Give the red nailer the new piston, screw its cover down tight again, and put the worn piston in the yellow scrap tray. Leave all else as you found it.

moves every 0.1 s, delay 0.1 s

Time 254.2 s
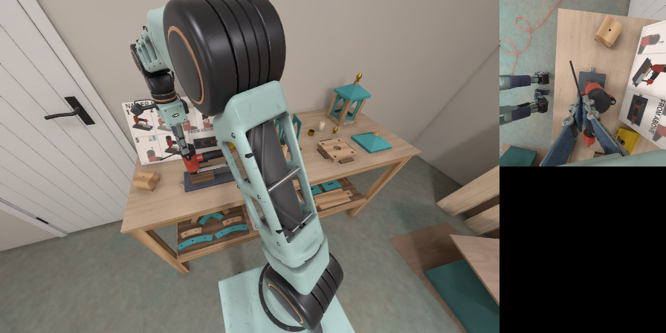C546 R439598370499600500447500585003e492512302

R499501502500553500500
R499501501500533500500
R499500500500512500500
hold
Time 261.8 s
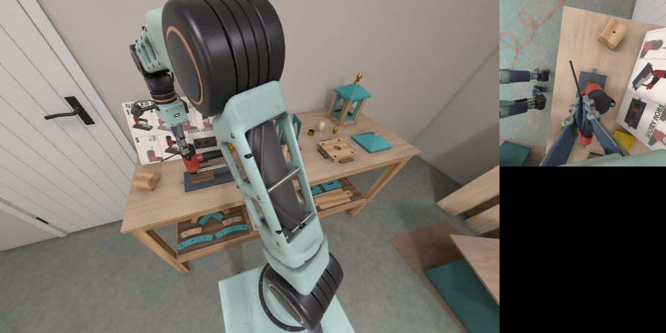C546 R439598370500600500432500574003e492512302

R499501501499558500500
R499500501500554501500
R499498501500534500500
R499496500500511500500
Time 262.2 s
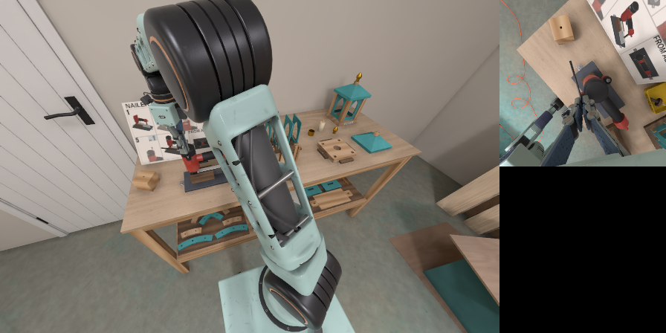C546 R439598370500600500516500599003e489513300

R499495500
R499495500500496501500
R501498500500476500500
R501500499500454500500
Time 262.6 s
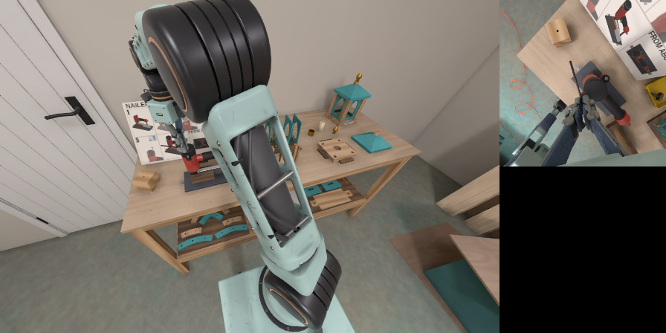C546 R439597370500600500513500599003e489513300

R502500499500444500500
R502500498500441500500
R501501498500442500500
R501500499500443501500
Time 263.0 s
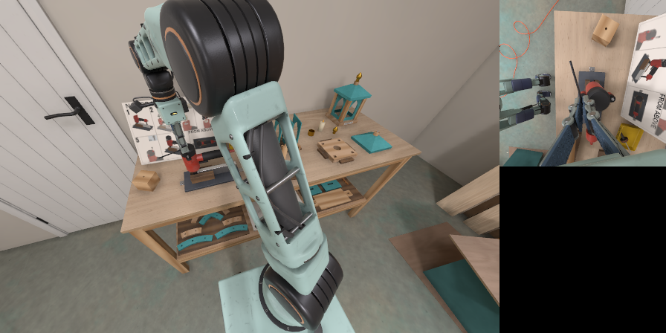C546 R439597370500600499435500576003e492512301

R502500500500441501500
R502500500500443500500
R502500500501442500500
R502500500500443500500
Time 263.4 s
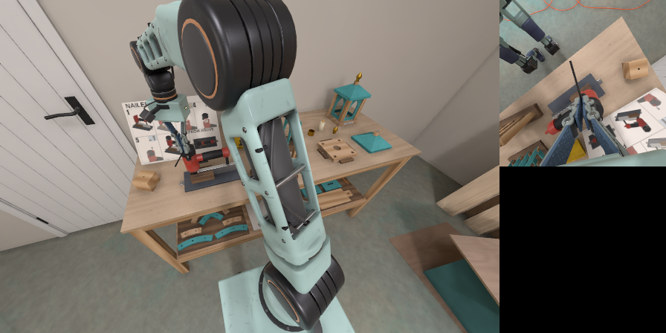C546 R440597369500600499400500497003e495512303

R502500501500443500500
R501501501500442500500
R502500501500442500500
R501500501500441501500
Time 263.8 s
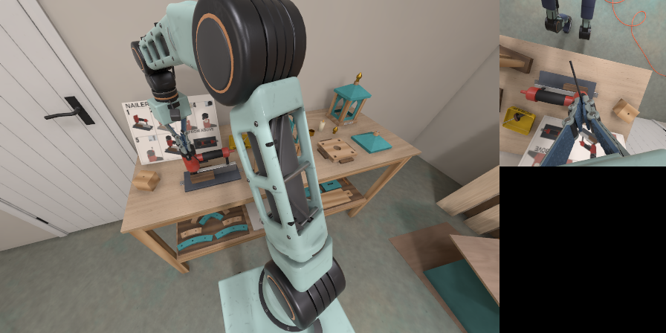C546 R441597370500600499437500422003e498512305

R500500502500441501500
R500501502501442500500
R500501502501442500500
R499500502500442500500
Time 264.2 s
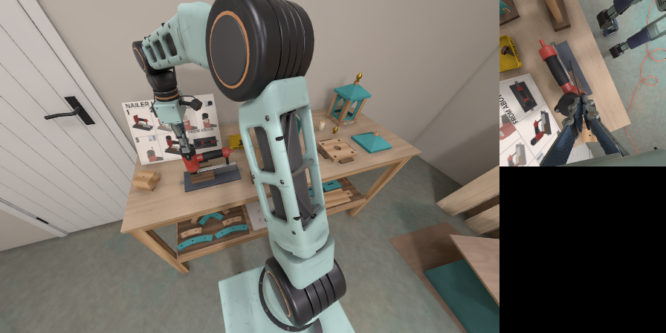C546 R441597371500600500521500402003e501512308

R499500502500442500500
R499500501500442500500
R499500501500443500500
R498500501501443500500
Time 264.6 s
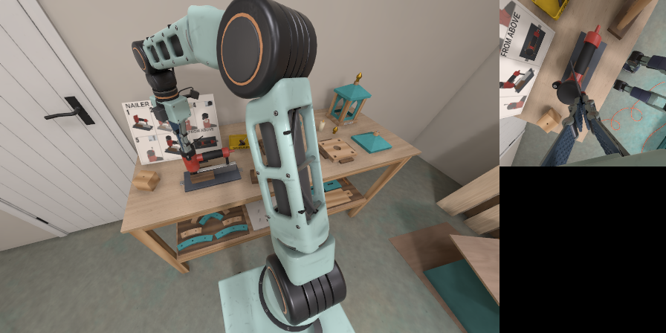C546 R440597371500600500589500455003e503513312

R497501500500442501500
R498501499500447501500
R499502500500467500500
R500502500500488500500
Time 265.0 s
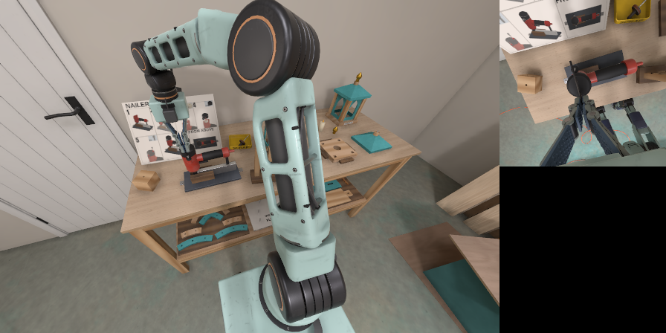C546 R440597371499600500594501533003e506515315

R500503500
R500503500
hold
R500501500
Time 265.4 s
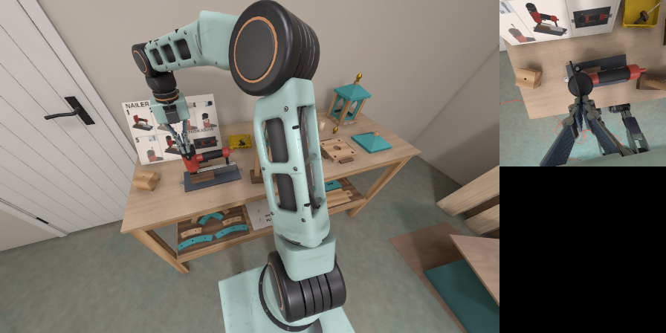C546 R440598371499600500593501537003e506515316

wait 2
R500501500500525500500
R501501500500549500500
R501501499500558500500
R501501499500557499500
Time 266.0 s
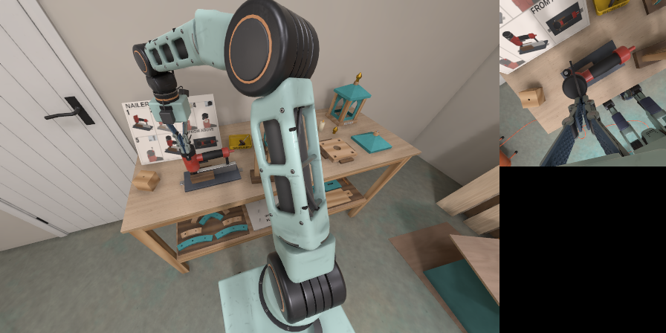C546 R440598371499600500599501490003e505514314

R501501499499557499500
R501501499499557500500
R501501498500557500500
R500501498500558500500
